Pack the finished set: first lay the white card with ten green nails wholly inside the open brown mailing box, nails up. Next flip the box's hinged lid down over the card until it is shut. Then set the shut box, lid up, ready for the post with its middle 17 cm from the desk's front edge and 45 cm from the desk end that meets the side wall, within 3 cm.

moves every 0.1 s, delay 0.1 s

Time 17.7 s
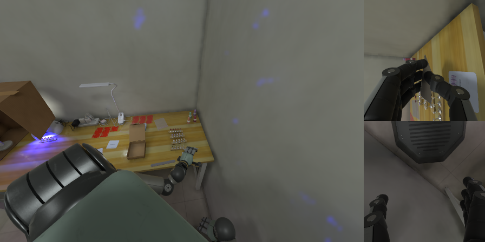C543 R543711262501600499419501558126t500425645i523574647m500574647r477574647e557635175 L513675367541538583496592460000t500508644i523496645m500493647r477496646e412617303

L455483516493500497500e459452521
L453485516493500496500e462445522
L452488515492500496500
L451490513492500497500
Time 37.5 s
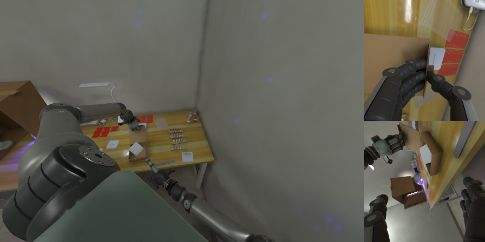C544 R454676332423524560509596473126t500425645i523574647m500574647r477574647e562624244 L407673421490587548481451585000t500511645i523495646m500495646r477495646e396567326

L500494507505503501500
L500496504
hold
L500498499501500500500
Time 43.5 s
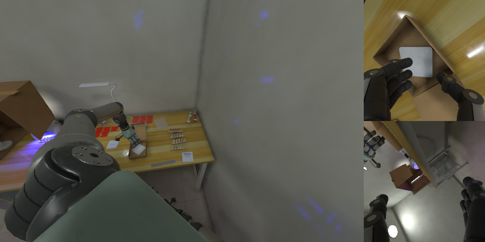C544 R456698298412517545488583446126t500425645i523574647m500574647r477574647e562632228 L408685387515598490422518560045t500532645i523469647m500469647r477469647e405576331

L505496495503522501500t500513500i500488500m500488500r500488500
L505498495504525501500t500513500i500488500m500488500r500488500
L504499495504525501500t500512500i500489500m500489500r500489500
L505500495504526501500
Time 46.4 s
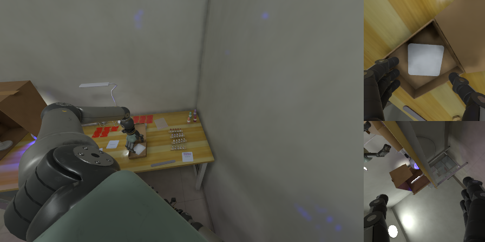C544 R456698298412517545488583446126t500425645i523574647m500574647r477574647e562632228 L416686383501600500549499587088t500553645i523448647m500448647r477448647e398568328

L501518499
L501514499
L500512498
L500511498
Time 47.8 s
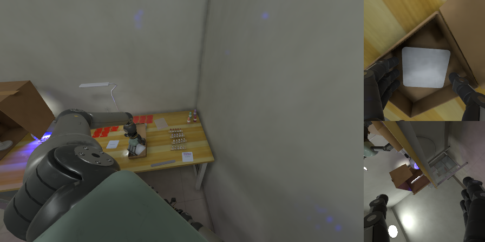C544 R456698298412517545488583446126t500425645i523574647m500574647r477574647e562632227 L416697383500600499549501587088t500553645i523448647m500448647r477448647e402575329

Lt500497500i500502500m500501500r500502500
Lt500494500i500505500m500504500r500505500
hold
Lt500496500i500505500m500505500r500505500
L500500498i500505500m500505500r500505500
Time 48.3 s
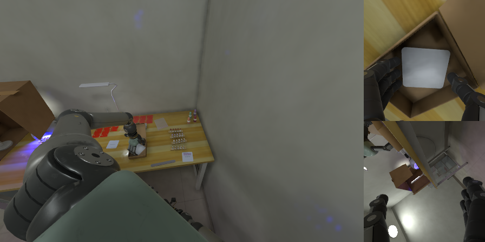C544 R456698298412517545488583446126t500425645i523574647m500574647r477574647e562632228 L416697383500600499549501587082t500550645i523451647m500451647r477452647e402575329

Li500505500m500505500r500505500
Lt500497500i500505500m500505500r500505500
L500499499i500505500m500505500r500505500
Lt500496500i500505500m500505500r500505500
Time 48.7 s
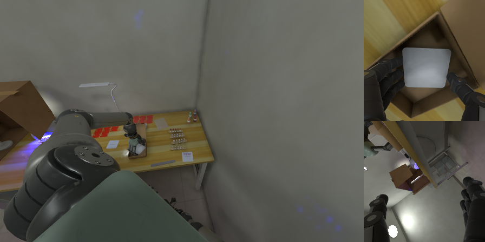C544 R456698298412517545488583446126t500425645i523574647m500574647r477574647e562632228 L416697383500600499549501587076t500549645i523456646m500456647r477458647e402575329

Lt500501500i500505500m500505500r500501500
Li500500501m500505500r500499500
Lt500499500i500501500m500501500r500501500
Lt500494500i500501500r500503500
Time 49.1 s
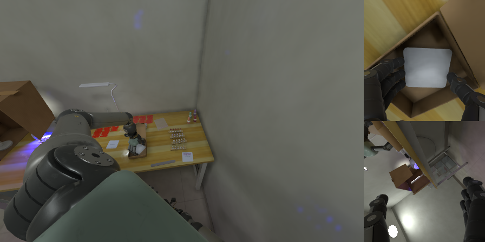C544 R456698298412517545488583446126t500425645i523574647m500574647r477574647e562632228 L416697383500600499549501587073t500550645i523457647m500459647r477459647e402575329

Lt500492500i500503500
Lm500502500r500503500
Li500504500m500503500r500503500
Lt500495500i500504500m500504500r500504500
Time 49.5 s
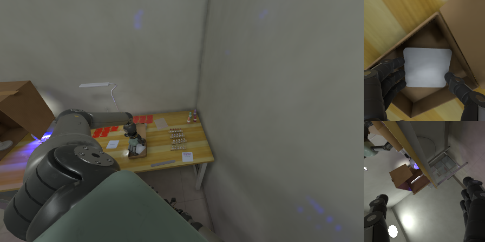C544 R456698298412517545488583446126t500425645i523574647m500574647r477574647e562632228 L416697383500600499549501587069t500545645i523458647m500458647r477460647e402575329

L501500499t500495500i500505500m500504500r500505500
Lt500495500i500504500m500504500r500505500
Li500504500
Lt500498500i500502500m500501500r500501500
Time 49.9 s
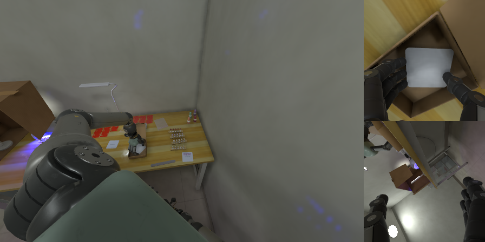C543 R456698298412517545488583446126t500425645i523574647m500574647r477574647e562632228 L416697383500600499549501587063t500542645i523461647m500461647r477463647e402575329

Lt500501500i500497500m500497500r500496500
Lt500504500i500495500m500494500r500493500
Li500495500m500494500r500493500
Lt500505500i500495500
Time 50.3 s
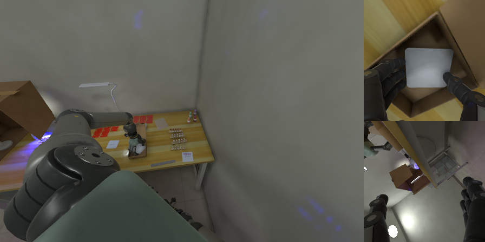C544 R456698298412517545488583446126t500425645i523574647m500574647r477574647e562632228 L416697383500600499549501587068t500543645i523459647m500458647r477459647e402575329

L500500498t500503500
Lt500501500i500495500
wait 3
L499500498
L499501497i500499500
hold
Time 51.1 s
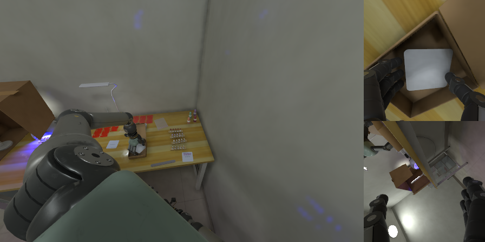C544 R456698298412517545488583446126t500425645i523574647m500574647r477574647e562632228 L416697383500600499549501587073t500546645i523454646m500456647r477456647e402575329

L499502496m500498500
R500499499 Li500500501
L499502497
Lm500498500
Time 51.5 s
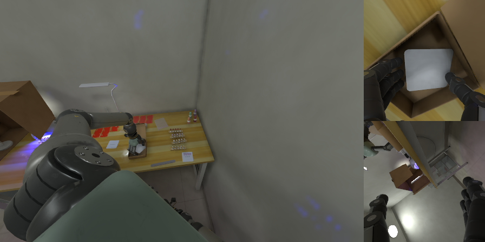C543 R455698298412517545488583446126t500425645i523574647m500574647r477574647e561633228 L415697382499600499549501587074t500547645i523455647m500455647r477456647e402575329

Lt500499499m500499500
Li500499500m500501500
Li500499500m500501500
Li500499500
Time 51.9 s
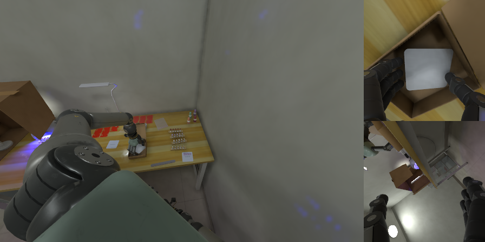C543 R456698298412517545488583446126t500425645i523574647m500574647r477574647e561632228 L415697382499600499549502587074t500546644i523455647m500455647r477456647e402575329

Li500499500
L500501499t500500501i500500501m500501500r500501500
L501499501501498499500m500502500
L502498503501498500500t500498501i500501500m500501500
L503498504500499500500t500495500i500503500m500502500r500502500
L503498505t500494500i500504500m500502500r500502500
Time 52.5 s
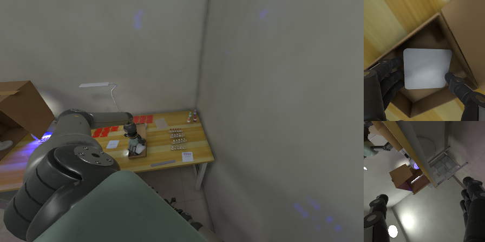C544 R456698298412517545488583446126t500425645i523574647m500574647r477574647e562632228 L416697383499600499548501588072t500546645i523454647m500456647r477456647e402576329

L503497504t500494500i500504500m500503500r500503500
L503496503t500495500i500504500m500503500r500503500
L501494501501500500500t500502500i500501500m500502500r500501500
L500492500503500499500t500501500i500502500m500503500r500502500
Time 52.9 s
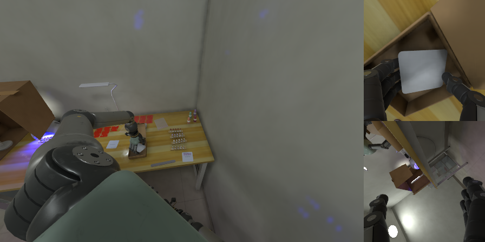C544 R456698298412517545488583446126t500425645i523574647m500574647r477574647e562632227 L417696385499600498548502588064t500540645i523459647m500458647r477459647e404577330

L500489500505499497500
L501488499506499496500t500498500i500503500m500503500r500503500
L500487500507500496500i500501500m500501500r500501500
L501487500508500496500t500494500i500502500m500502500r500502500
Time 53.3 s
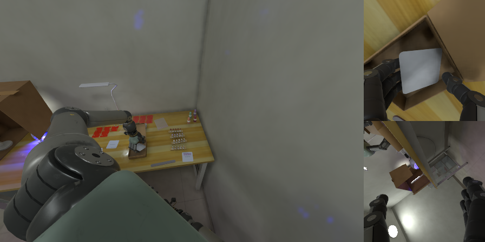C544 R456698298412517545488583446126t500425645i523574647m500574647r477574647e562632227 L417693386503600505547494588062t500541645i523460647m500461647r477460647e399572328

L502488500508500495500t500498500i500502500m500503500r500502500
L502490501508500495500t500495500i500505500m500505500r500505500
L502491502507500496500t500495500i500505500m500505500r500505500
L502492502506500497500t500495500i500505500m500505500r500505500
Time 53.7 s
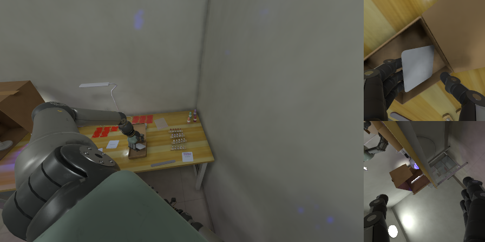C544 R456698298412517545488583446126t500425645i523574647m500574647r477574647e562632228 L418688387509598517546481587056t500537645i523463647m500464647r477463647e394564324

L502494502505500497500t500495500i500505500m500505500r500505500
L502494502505500497500t500495500i500505500m500505500r500505500
L502495501504500498500t500495500i500505500m500505500r500505500
L501496501503500498500t500494500i500506500m500505500r500506500
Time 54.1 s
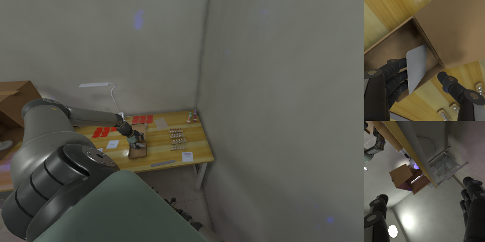C544 R456698298412517545488583446126t500425645i523574647m500574647r477574647e562632228 L419686389513596525545472585045t500532645i523468647m500469647r477468647e392560323

L501496501503500498500i500506500m500505500r500506500
L501497501i500502500m500501500r500502500
Lt500494498i500503499m500503499r500503499
L501499499501500500500t500499500i500501500m500501500r500501500
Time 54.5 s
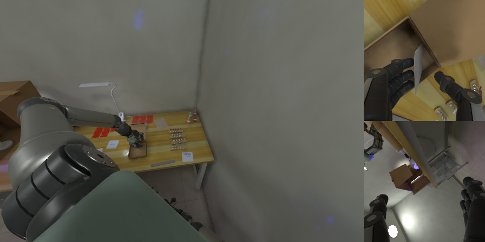C544 R456698298412517545488583446126t500425645i523574647m500574647r477574647e562632228 L420684390515595528545468584035t500526645i523474647m500474647r477474647e391559322

Li500502500m500502500r500502500
Li500501500r500501500
hold
Lt500499500i500501500r500501500
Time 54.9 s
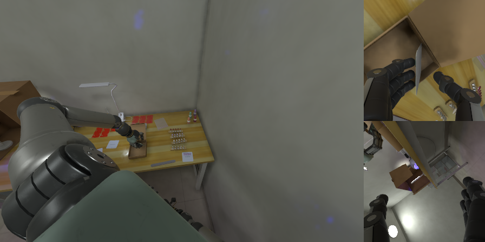C544 R456698298412517545488583446126t500425645i523574647m500574647r477574647e562632228 L420684390515594529545467583032t500525645i523476647m500476646r477476647e391559322

Lt500495500i500505500m500504500r500504500
L500499499m500505500r500505500
Lt500495500i500505500r500505500
Lt500495500i500505500m500505500r500505500
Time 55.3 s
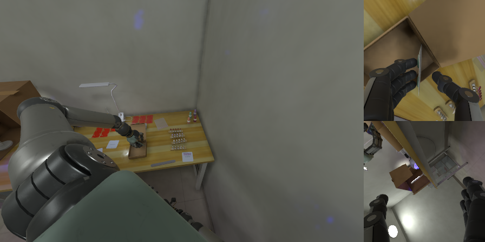C544 R456698298412517545488583446126t500425645i523574647m500574647r477574647e562632228 L420685390515595529545467583024t500521645i523480647m500480646r477480647e391559322

Lt500495500i500505500m500505500r500505500
Lt500495500i500505500m500505500r500505500
Lt500495500i500505500m500505500r500505500
Lt500495500i500505500m500505500r500505500
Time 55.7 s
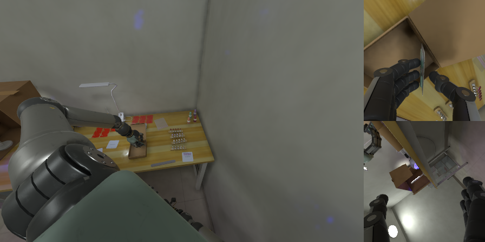C544 R456698298412517545488583446126t500425645i523574647m500574647r477574647e562632228 L420685390515595529545467583015t500517645i523485647m500485646r477485647e391559322

Lt500495500i500505500m500505500r500505500
Lt500495500i500505500m500505500r500505500
Lt500495500i500505500m500505500r500505500
Lt500495500i500506500m500505500r500505500
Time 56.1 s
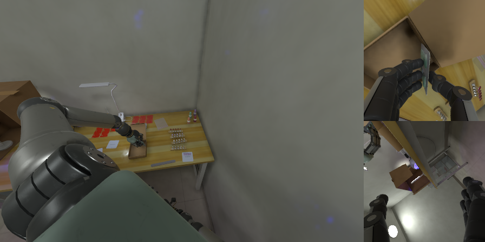C544 R456698298412517545488583446126t500425645i523574647m500574647r477574647e562632228 L420685390515595529545467583004t500512645i523490647m500490647r477490647e391559322

Lt500499500i500501500m500505500r500505500
Lt500497498i500502498m500500499r500501499
Lt500494497i500503498m500501499r500502499
Lt500492496i500504498r500501498
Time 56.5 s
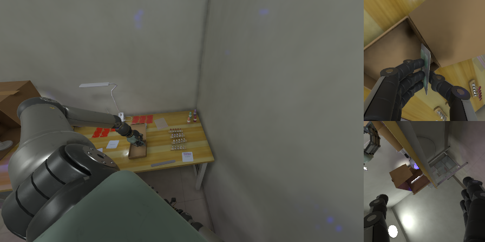C544 R456698298412517545488583446126t500425645i523574647m500574647r477574647e562632228 L420685390515595529545467583000t500510645i523491647m500493646r477493647e391559322

Lt500493497m500502499r500503498
hold
Li500504499
Lr500504499
hold
L499497497
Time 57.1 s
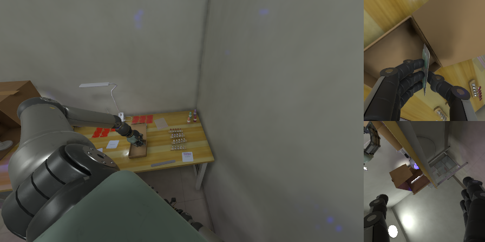C544 R456698298412517545488583446126t500425645i523574647m500574647r477574647e562632228 L420685390515595529545467583000t500509644i523492647m500493646r477492646e391559322

L498494496
L496490494
L495486492
L495482491
